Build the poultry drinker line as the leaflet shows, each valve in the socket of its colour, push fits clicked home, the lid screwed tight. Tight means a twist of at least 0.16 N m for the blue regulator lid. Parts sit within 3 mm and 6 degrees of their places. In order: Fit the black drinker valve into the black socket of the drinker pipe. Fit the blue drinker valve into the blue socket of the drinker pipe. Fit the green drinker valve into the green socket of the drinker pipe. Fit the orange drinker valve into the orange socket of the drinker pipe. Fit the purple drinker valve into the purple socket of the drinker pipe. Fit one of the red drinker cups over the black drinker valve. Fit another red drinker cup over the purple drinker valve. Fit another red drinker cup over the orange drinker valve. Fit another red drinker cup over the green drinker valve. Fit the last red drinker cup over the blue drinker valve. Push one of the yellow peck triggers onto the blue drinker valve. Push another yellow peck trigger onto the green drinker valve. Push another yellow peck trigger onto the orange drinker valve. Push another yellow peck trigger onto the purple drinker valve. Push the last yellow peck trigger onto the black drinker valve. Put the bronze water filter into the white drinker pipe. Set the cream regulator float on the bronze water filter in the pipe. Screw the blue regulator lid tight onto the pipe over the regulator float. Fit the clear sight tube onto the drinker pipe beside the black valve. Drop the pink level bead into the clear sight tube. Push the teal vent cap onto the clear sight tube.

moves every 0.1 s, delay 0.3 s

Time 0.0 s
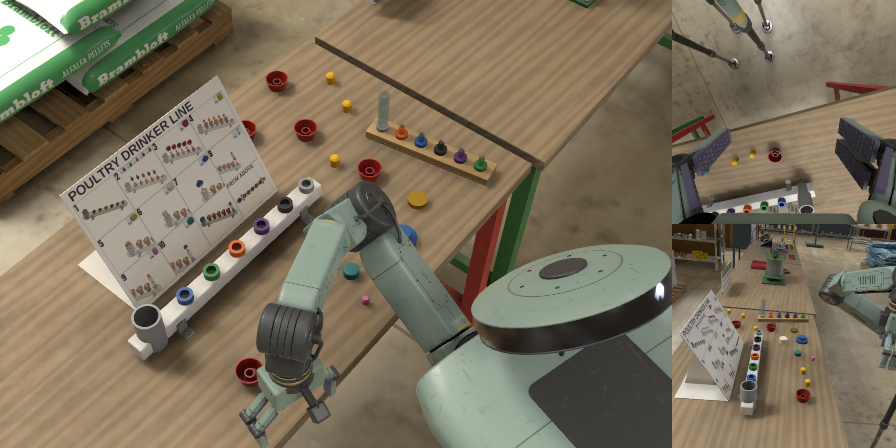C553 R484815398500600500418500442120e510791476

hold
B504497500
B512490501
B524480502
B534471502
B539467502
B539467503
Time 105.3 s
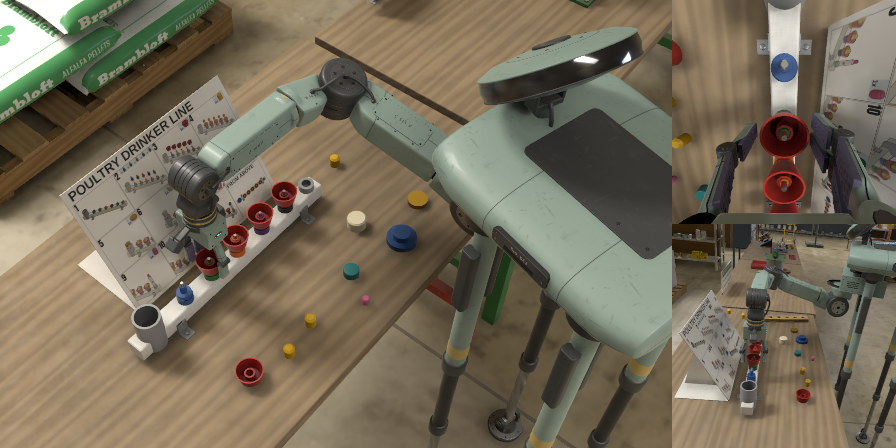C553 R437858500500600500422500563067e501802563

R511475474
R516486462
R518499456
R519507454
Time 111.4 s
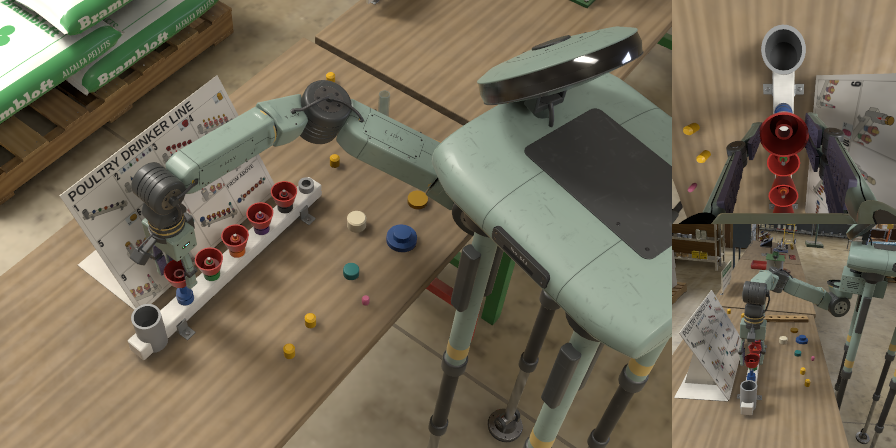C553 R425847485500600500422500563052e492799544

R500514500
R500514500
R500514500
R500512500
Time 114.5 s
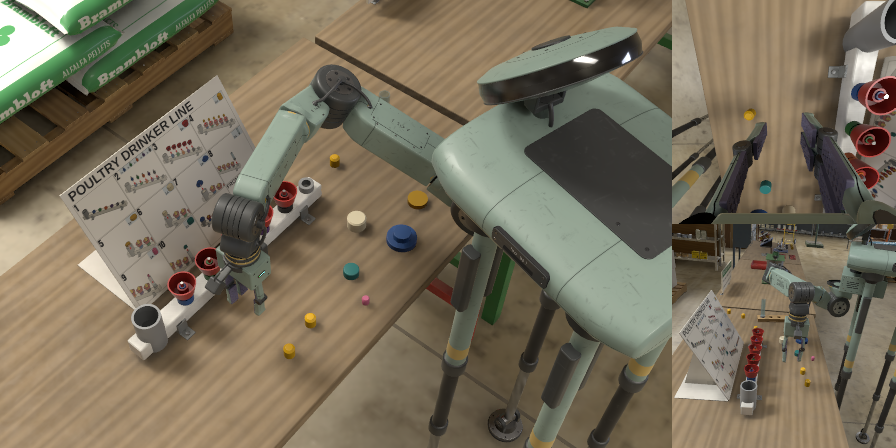C553 R462848469499600500422499563044e497796552

R515530493
R507524496
R503517498
R500507500
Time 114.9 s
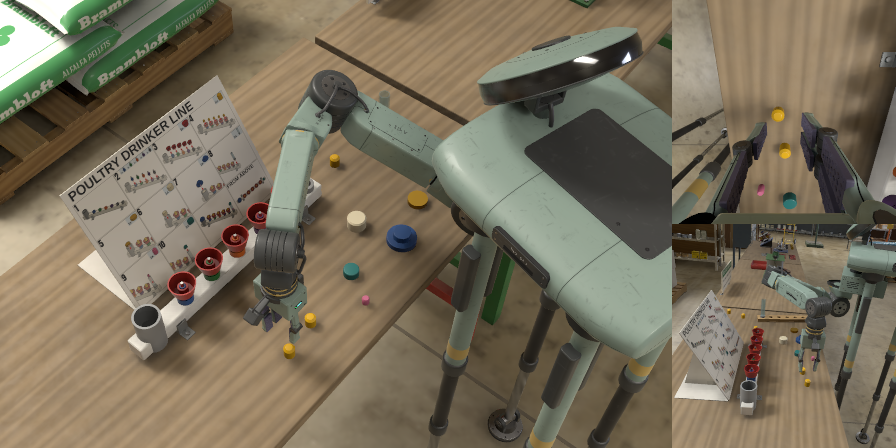C553 R476861462499600500422499563044e495799550

hold
R500500500
hold
R500500500
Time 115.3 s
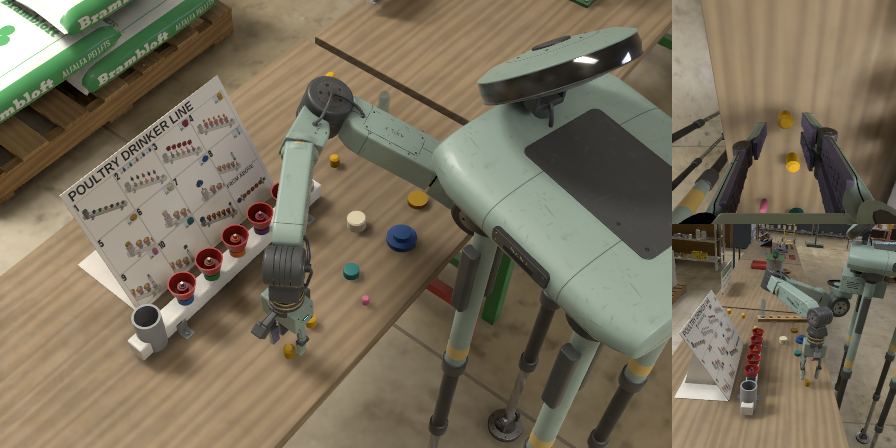C553 R478868461500600500422500563044e494802550

hold
R499505500
R498513500
R499517500
R500515500
R500510500
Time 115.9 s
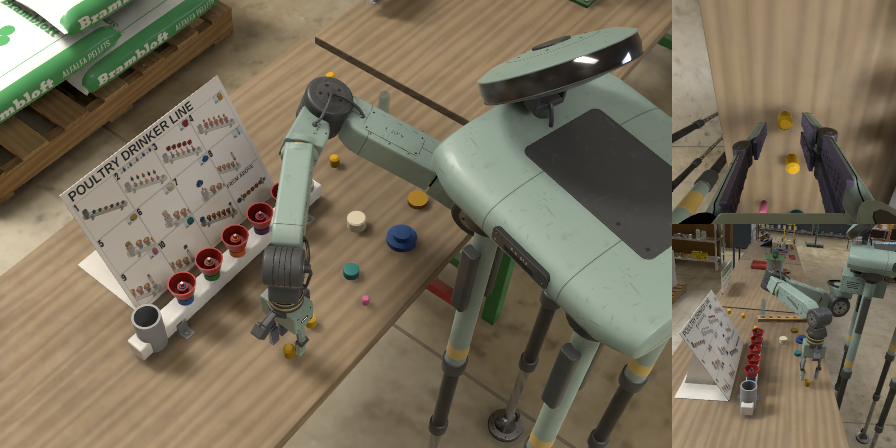C553 R478870461500600500422500563043e493802550

hold
hold
R500500501500500500469
hold
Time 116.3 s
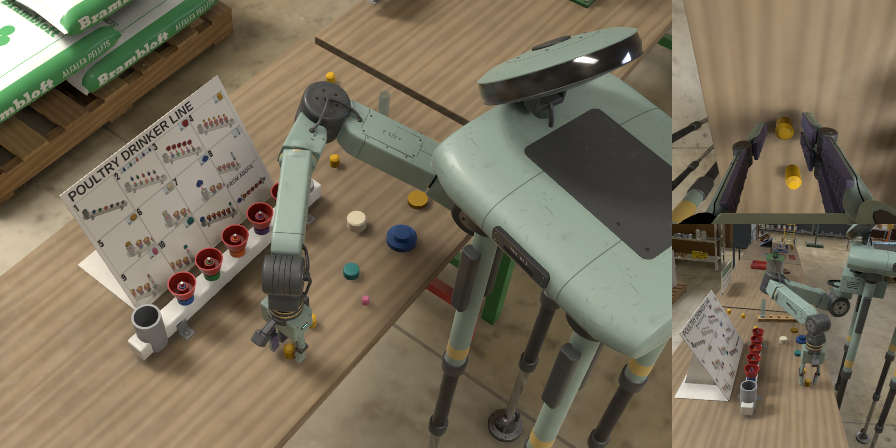C553 R477875461500600500422500563044e492805550

hold
hold
hold
hold
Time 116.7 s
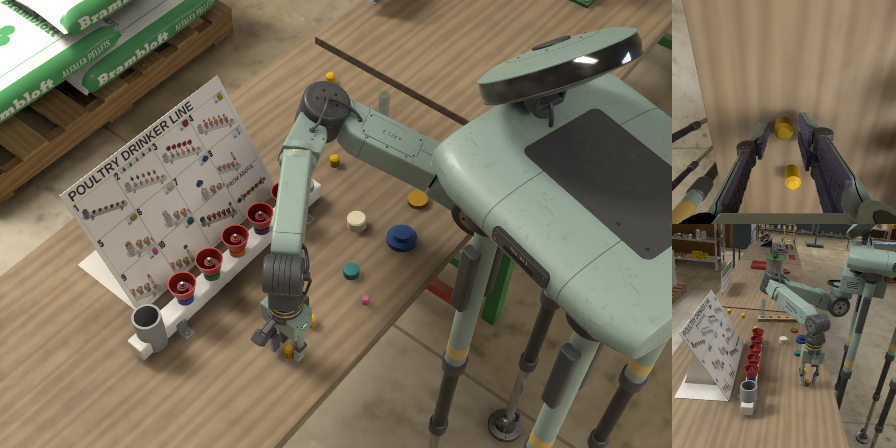C553 R477875461500600500422500563033e493805550

hold
hold
hold
hold
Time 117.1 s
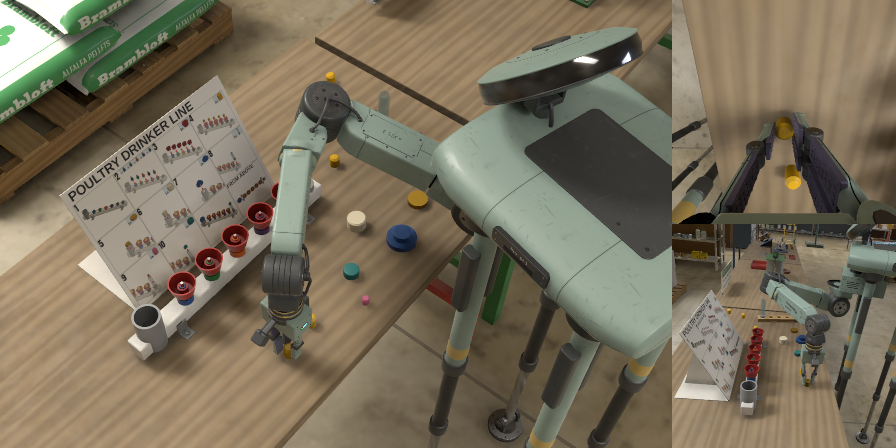C553 R477876461500600500422500563021e493805550

hold
hold
R498490501
R494479503
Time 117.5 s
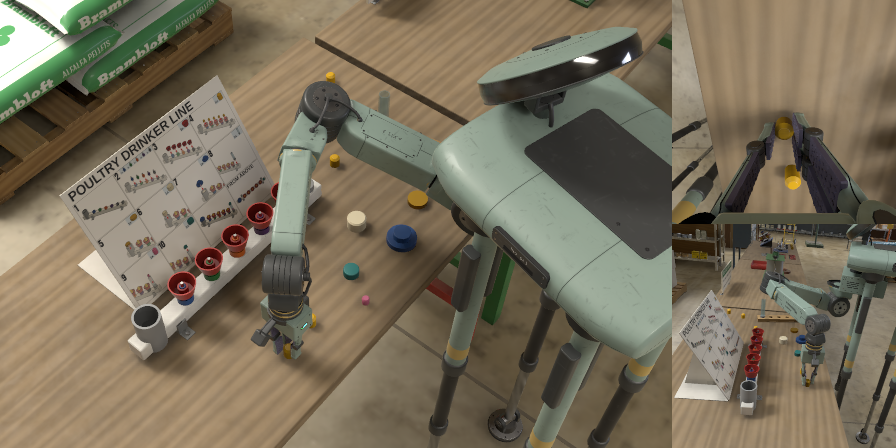C553 R477876461500600500422500563021e492805550

R482471508
R471469513
R463468517
R461470519
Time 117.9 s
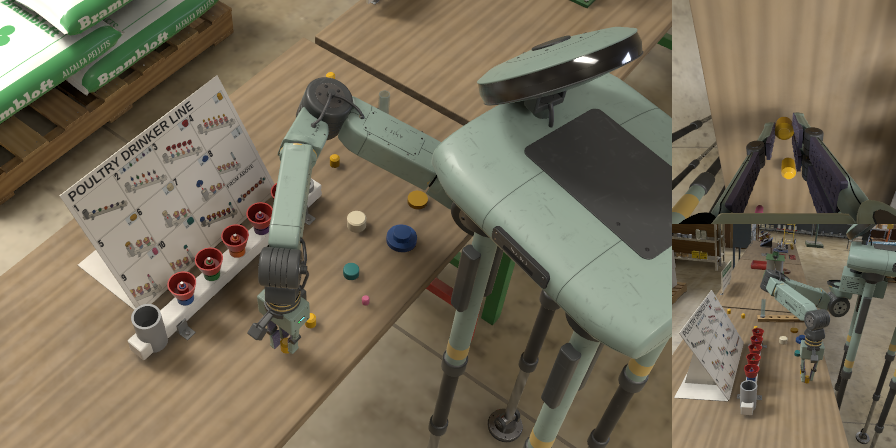C553 R475870462500600500422500563021e493803551

R459473519
R458475519
R458477520
R458478520
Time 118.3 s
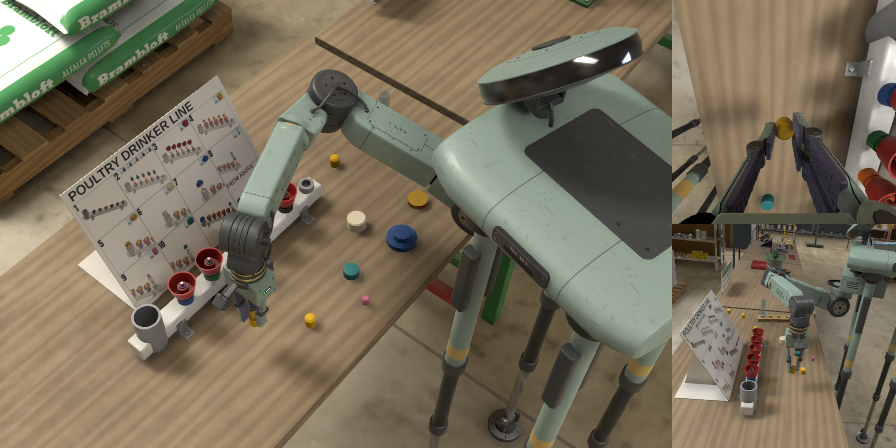C553 R459856470500600500422500563021e495800552

R456481520
R457484520
R462491518
R471499514
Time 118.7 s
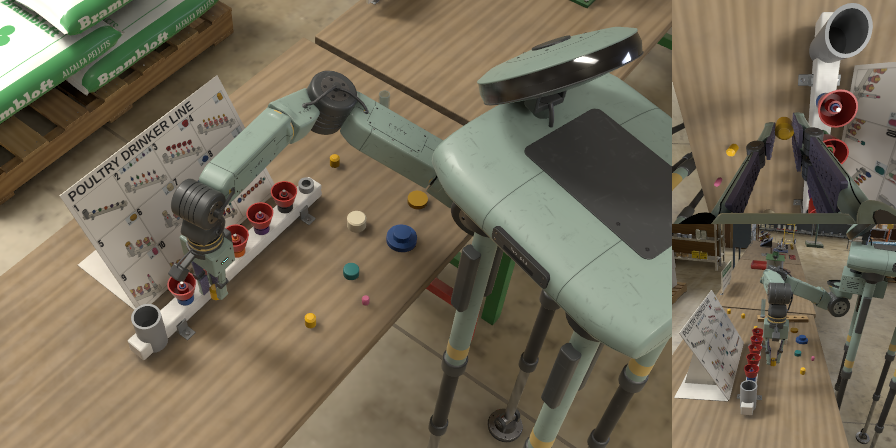C553 R441846478501600499422501563021e495798550

R483507508
R492510503
R498508500
hold
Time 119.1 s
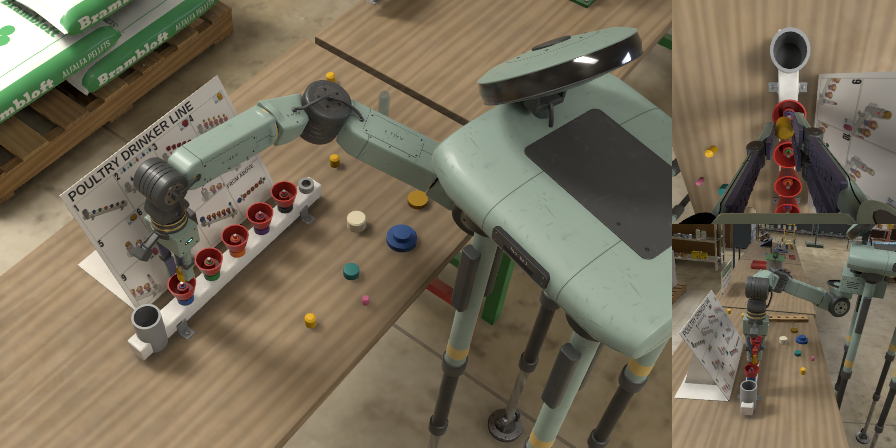C553 R426843485500600500422500563021e492799544

hold
hold
R500505500
R501510500
R500512501
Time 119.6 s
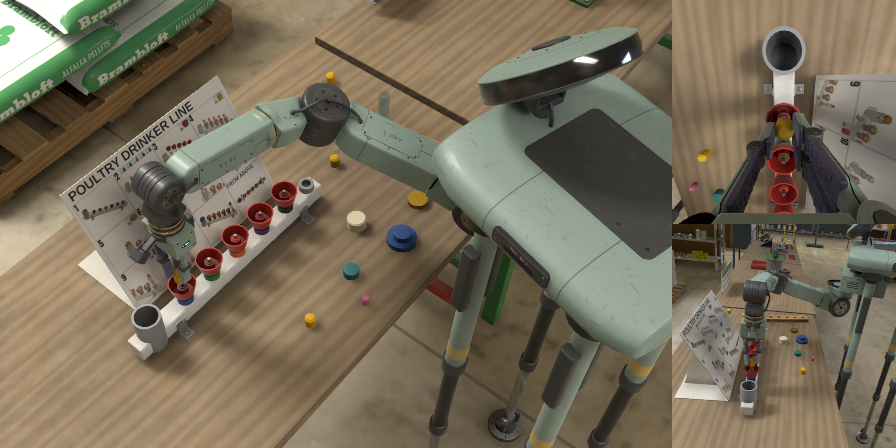C553 R425846485500600500422500563021e492801544

R500511500
R500511500
R500511500
R500512500
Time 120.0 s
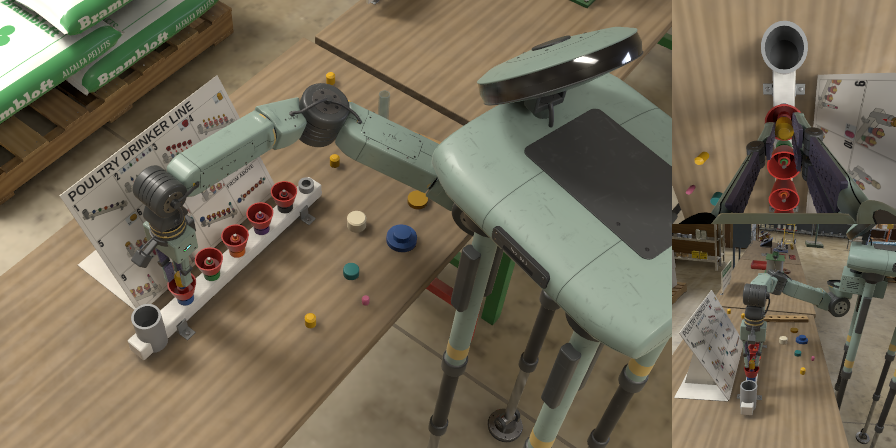C553 R425849485500600500422500563021e492802545

R500515500
hold
hold
R500509501
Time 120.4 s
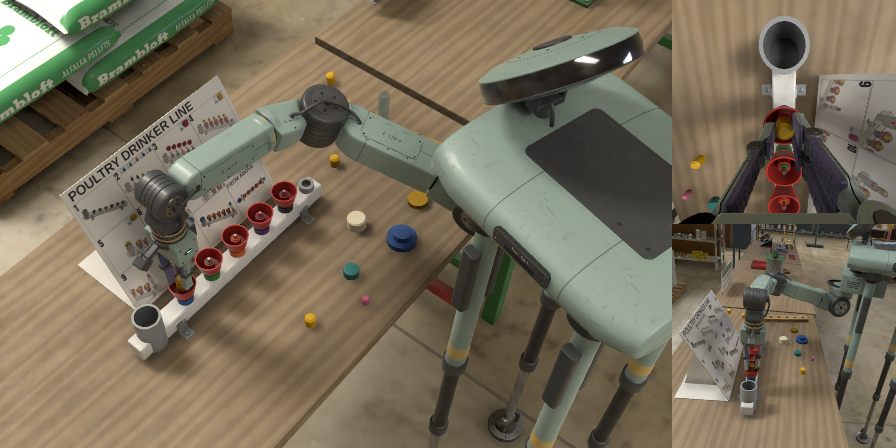C553 R425851485499600500422500563021e491803546

R500503501
R500500501
R500498500
R500497500
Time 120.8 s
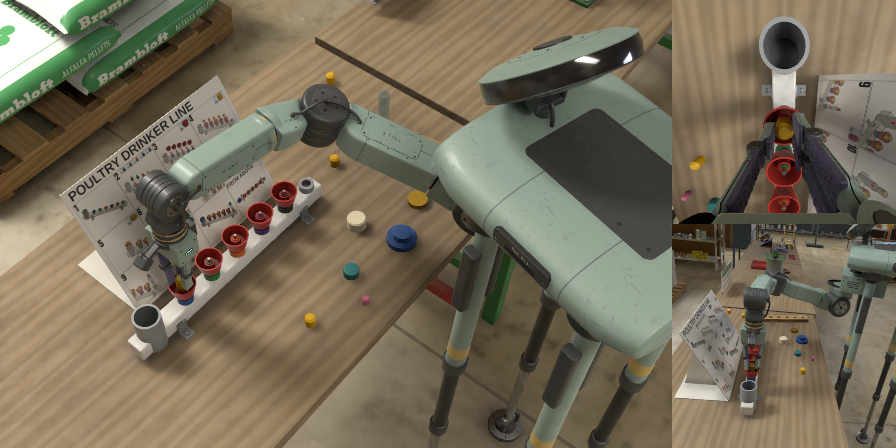C553 R425852485499600500422499563021e492803546

hold
hold
R500497501500500499513
hold
R500498500
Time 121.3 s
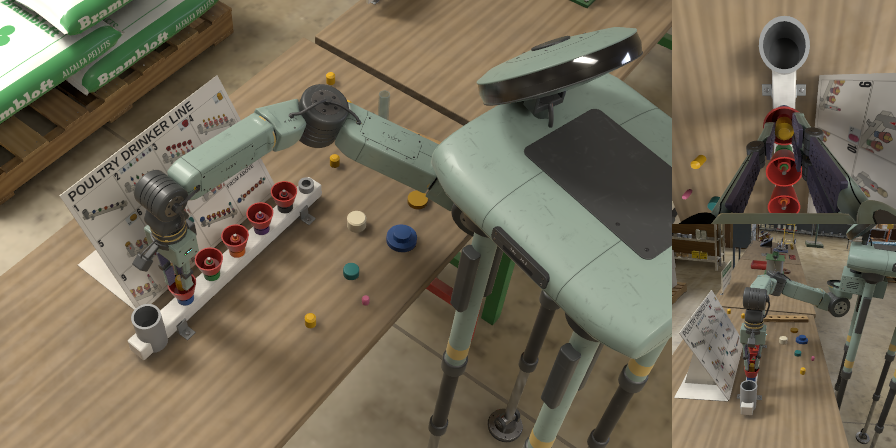C553 R425852485500600500422500563021e492803546

hold
hold
hold
hold
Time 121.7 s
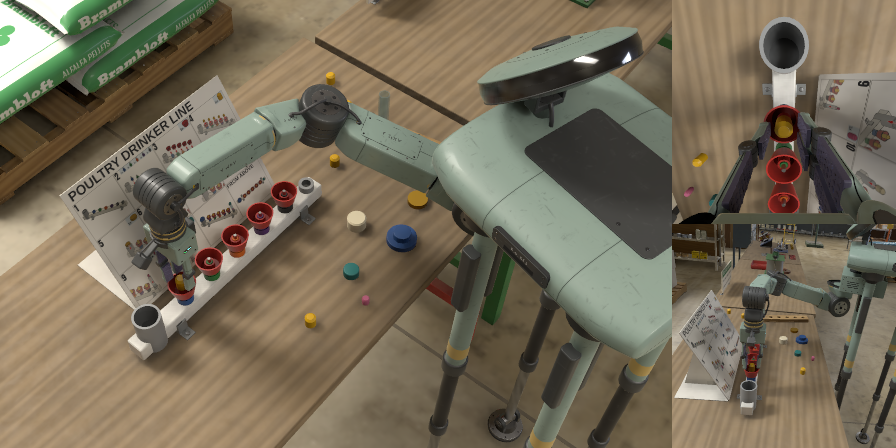C553 R425851485500600500422500563034e491803545

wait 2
R500490500500500500509
R502481500
R512478499
R525483497
R538493496
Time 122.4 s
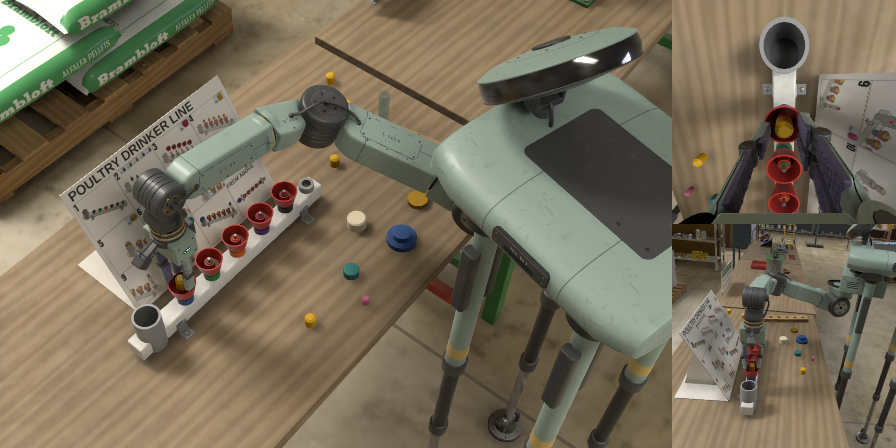C553 R425849485501600500422501563034e491802545

R545502495
R549509494
R550513494e512502524
R549516494
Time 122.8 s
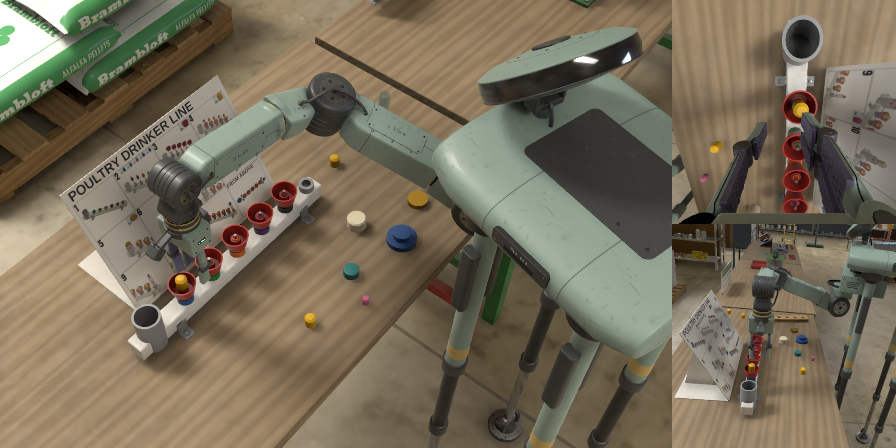C553 R435843484500600500422500563043e495798550

R548518494
R547520495
R546522495
R543523494
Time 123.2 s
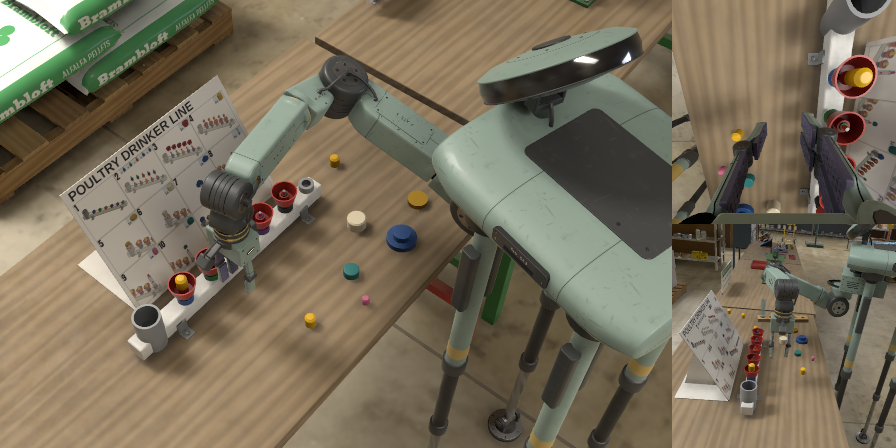C553 R456848482499600500422500563043e501797560

R540525495
R533525496
R523523497
R514519498
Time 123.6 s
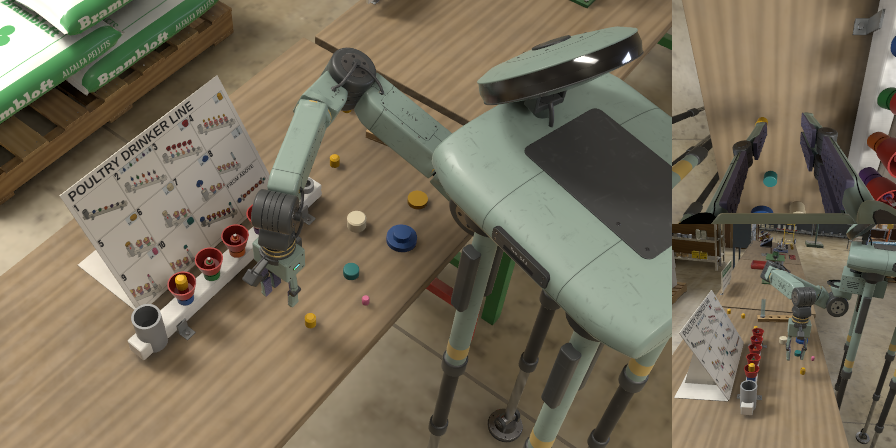C553 R476857480500600500422500563043e504798566

R506514499
R501507500
hold
hold
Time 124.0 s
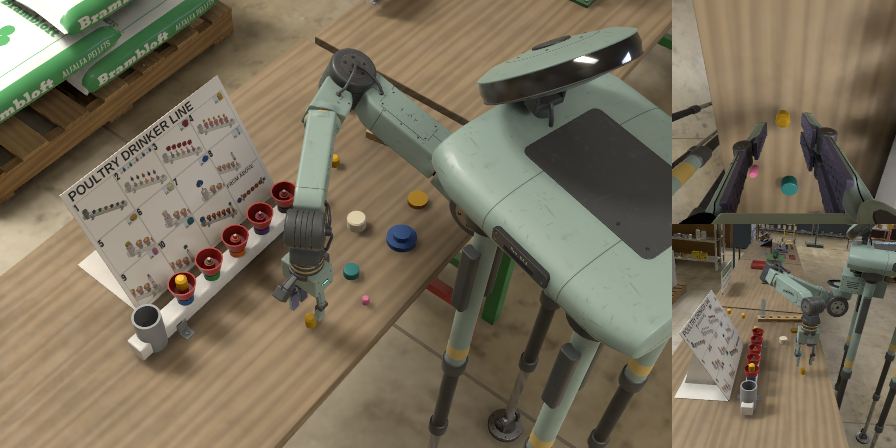C553 R487867479500600500422500563043e504800567

R500500500
R500502500
R500509500
R500516500
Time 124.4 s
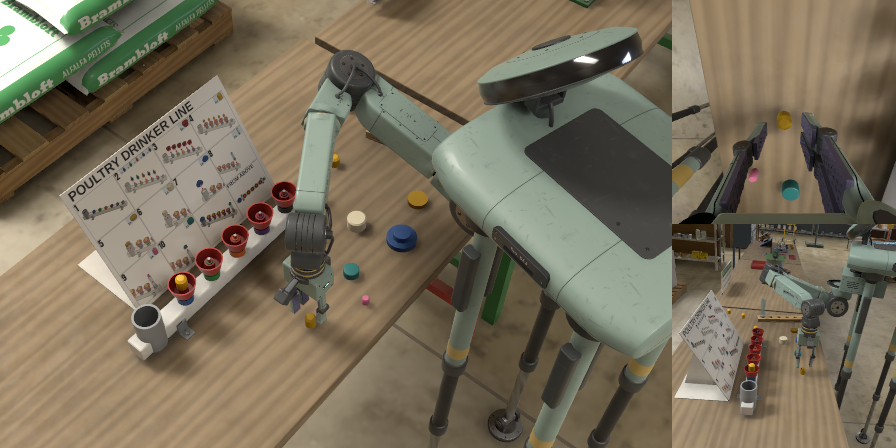C553 R487868479500600500422500563043e504801567

R500516500
R500513500
R500507500
hold
